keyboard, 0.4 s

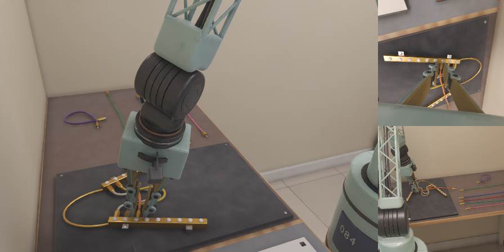R -103 506 526, -22 96 18, -97 -23 1, 15. Base. Camera 547, 1 48 88, 100 -2 0

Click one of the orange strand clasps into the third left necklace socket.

> z11
